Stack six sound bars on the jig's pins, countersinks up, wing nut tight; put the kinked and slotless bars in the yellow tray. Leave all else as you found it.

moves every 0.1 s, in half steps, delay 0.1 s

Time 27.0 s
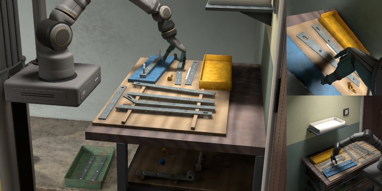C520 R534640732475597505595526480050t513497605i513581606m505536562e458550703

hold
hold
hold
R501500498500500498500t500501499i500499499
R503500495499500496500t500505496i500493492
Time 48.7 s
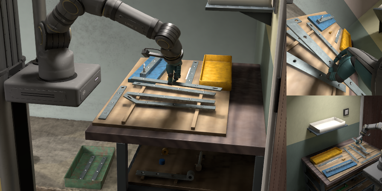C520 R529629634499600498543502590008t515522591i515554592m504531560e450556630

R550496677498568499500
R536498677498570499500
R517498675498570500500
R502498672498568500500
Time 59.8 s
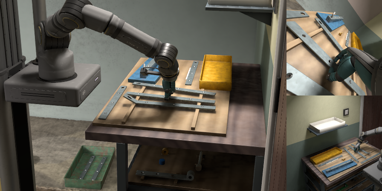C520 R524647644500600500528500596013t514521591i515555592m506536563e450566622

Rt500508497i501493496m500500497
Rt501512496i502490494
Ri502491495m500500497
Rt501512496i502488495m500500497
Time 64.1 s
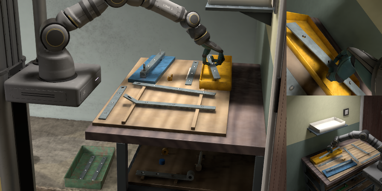C520 R573637712498600502600502495008t515522592i515554592m505531560e476562686

R520502530499518496500
hold
R503498503
hold
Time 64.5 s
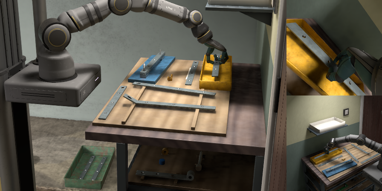C520 R577638718500600501599500485008t515522592i515554592m505531560e478571694

hold
hold
hold
hold
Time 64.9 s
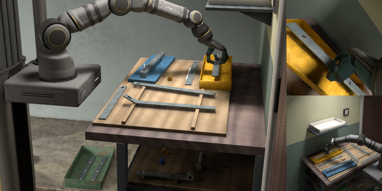C520 R577638718500600501599500484008t515522592i515554592m505531560e478571695

R497496497
R497496495
hold
hold
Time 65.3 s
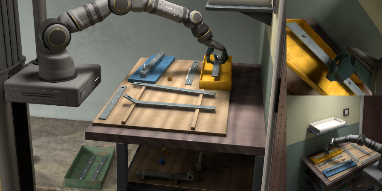C520 R577638717500600501599500484008t515522592i515554592m505531560e478571695

hold
R500498498
R500502500
R502510500502498500500
R502520500
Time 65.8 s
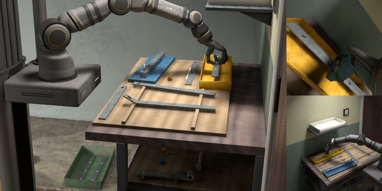C520 R577639717500600501599500484008t515522592i515554592m505531560e478571695

R500528498
R500534498
R498534499
R500532498
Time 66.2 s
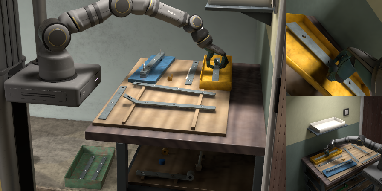C520 R577644717500600502599500485008t515522592i515554592m505531560e479573695

R500522498
R500512498
hold
hold
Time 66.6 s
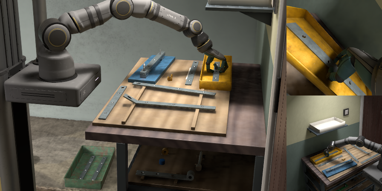C520 R577648717500600502599500485008t515522592i515554592m505531560e480575695

hold
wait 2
R500498498t500506497i501494497
Rt499500500i500499500
Rt500499500i500501500
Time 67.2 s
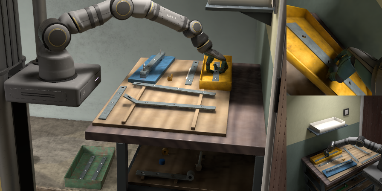C520 R577648718500600502599500485008t515522592i515554592m505531560e480576695

Rt500498500i500502500
Rt500497500i500503500
Rt499495499i499507499m500502501
Rt499497499m500504502
hold
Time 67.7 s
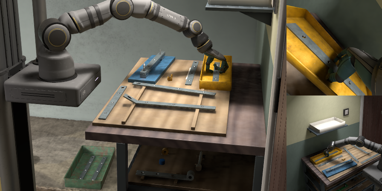C520 R577648718500600502599500485013t514518592i514557592m505531560e480576695

Rm500504502
hold
Rt500501500
R500496498
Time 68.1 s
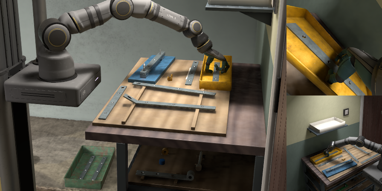C520 R577648718500600502599500485019t514517591i514561591m505536562e480576695

hold
hold
hold
R500492498t500497500i500503500
R500482498t498492500i499508500
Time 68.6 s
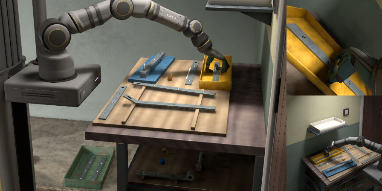C520 R577648718500600502599500485019t514518591i514561591m505536563e480575695

R497458497t499487506i499513507
R494434491t499485511i499516513
R480420468500500502500t499487512i500511512
R461420441t501491508
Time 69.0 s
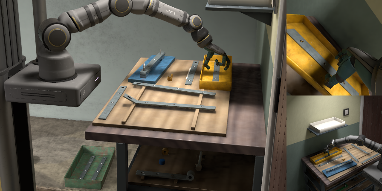C520 R577641717500600502599500485041t513503599i512578602m505536563e479572695

R435438409501502504500t501497503i500502502
R413460391499504506500t501499501
R400480407499504506500t500499500i500501500
R399492440500506508500
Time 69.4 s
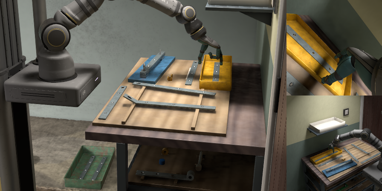C520 R566631703499600502599502484049t513498604i512582605m505536563e471556688

R409498497500506508500
R424502551500506508500
R442510604500504508500
R458520633499504506500
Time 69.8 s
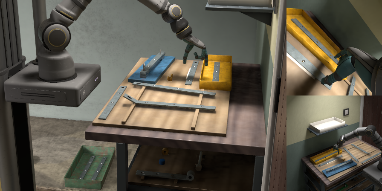C520 R552631704495600502598505481050t513497604i513582605m505536563e462546688

R474534625
R484546598499502504500
R493544557
R496534528
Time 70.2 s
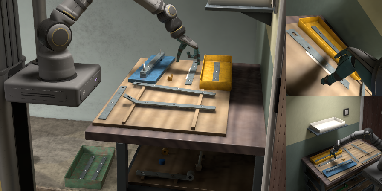C520 R548637723492600502598508479050t513497604i513582605m505536563e461550697

hold
hold
hold
hold
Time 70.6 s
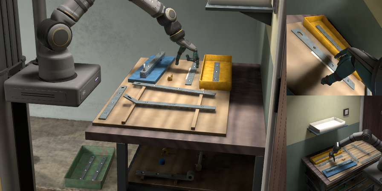C520 R548640725492600502597509479050t513497604i513582605m505536563e462552700

hold
R502504500
R502510500500500498500
R502520500
R502526500
R501526498
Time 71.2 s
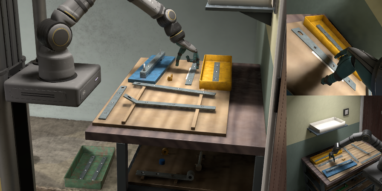C520 R548642725492600502598508480050t513497604i513582605m505536563e463553701

R500520498
R496512499
R490504500
R478502503
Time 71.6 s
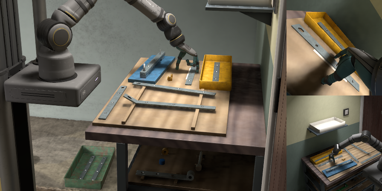C520 R548645725492600502598508479050t513497604i513582605m505536563e463555702

R470500505
R470500505
R476498502
R486490501i500497501
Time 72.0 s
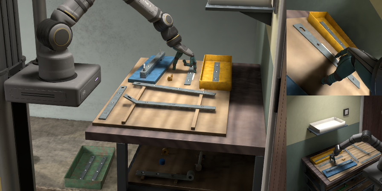C520 R544646726493600502598508479051t513497604i513584605m505536563e461553703

R496482499
R500474498i500497501
R501474498i500499500
R501480498
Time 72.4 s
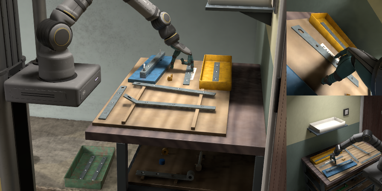C520 R542644727492600502598508479050t513497604i513581606m505536563e460551703

R501488498i500501500
hold
hold
hold
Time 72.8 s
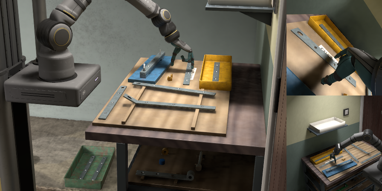C520 R543641727492600502598508479050t513496604i513582605m505536563e459550702

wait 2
R503500497t500504497i500496495
R505500497500498498500t500509492i500490488
R509502496t500512487i500489486
R514504497501496496500t500511489i501491490
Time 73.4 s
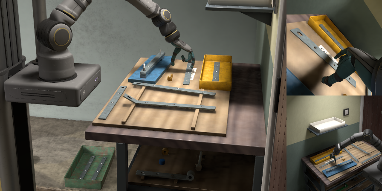C520 R543641727493600502598508480042t513501602i513575602m505536563e459551702

R516508496501496494500t500510493i501490496
R516510496499496494500t500509497i500497499
R516510496499496494500t500504499i500495500
R518510496499496494500t500500499i500499499
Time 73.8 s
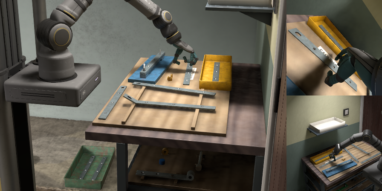C520 R545642726495600501598505482024t513514591i513564592m505536563e460552702

R518510496501496494500t500502499i501495498m501500498
R518508496501496494500t500502500i500498500m501500500
R514504497t500501500i500496500m500500499
R509502496499498496500i500501501m500500501
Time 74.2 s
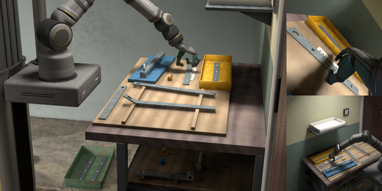C520 R548644726498600501599502484019t513517590i514561590m505536562e461554703

R505500497500498498500t501500500
hold
hold
hold
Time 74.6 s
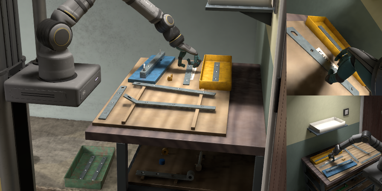C520 R550644726500600500599500485019t514517590i514561591m505536562e462554704

R501504498
R500510498
R500520498
R500526498
R500526498500502500500
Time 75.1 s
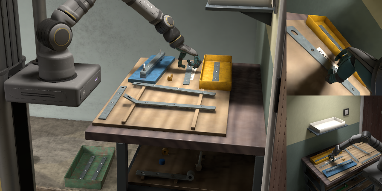C520 R550646726500600500599500485019t514517590i514562591m505536562e462555704

R500522498
R500512498
hold
hold
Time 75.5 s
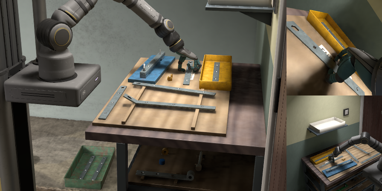C520 R550650726500600500599500484019t514517590i514562591m505536562e463557706

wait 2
Rt500503500i500497500
R500500498500498500500t500505500i500495500
hold
Ri500496500
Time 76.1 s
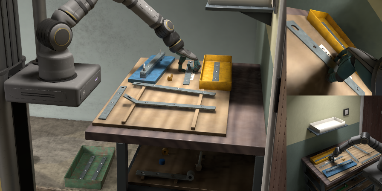C520 R550650726500600500599500485015t514520590i514558591m505536562e463557706

Rt500497500i501496500
Ri501496501
Rt500499500i500500501
Rt500505499i500497499m500500499
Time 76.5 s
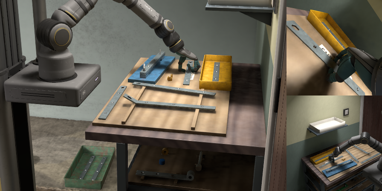C520 R550650726500600500599500485014t514519590i515555592m505536562e463557706

Rt501510497i501493496m500500497
Rt501512496i502490495
Rm500500497
Rt501512496i502488495m500500497
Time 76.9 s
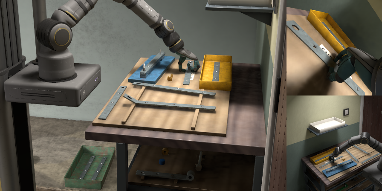C520 R550650726500600500599500485011t514522590i515554591m505536560e463557706

Rm499495499
Rm499496499
hold
Rm500498501
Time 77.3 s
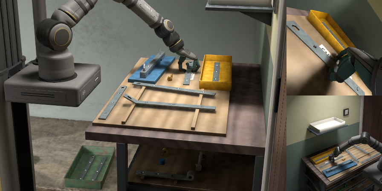C520 R549650726500600500599500485009t514522591i515555592m505533558e463557706

Rm500498502
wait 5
R501498498
R501490498
R501478498
R500468498
R500466498
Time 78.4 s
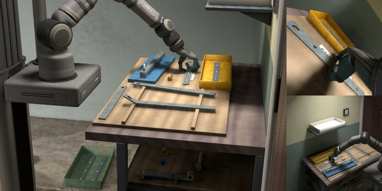C520 R550649726500600500599500485008t514522591i515554592m505531560e463556705

R500470498
R500480498
hold
hold
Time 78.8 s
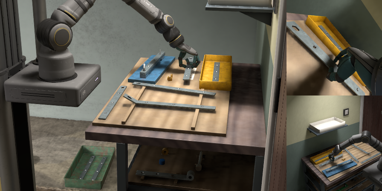C520 R550645726500600500599500485008t514522591i515554592m505531560e462554704

hold
hold
R500490498500498500500
R498480499500492500500
R490458500500476500500
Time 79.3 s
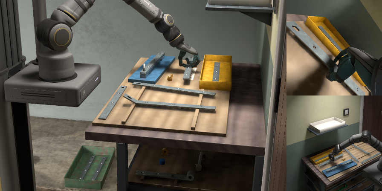C520 R550644726500600500599500485008t514522591i515554592m505531560e461554704

R482438502500458502500
R472426505500436502500
R464424504501418504500
R460438505500404502500
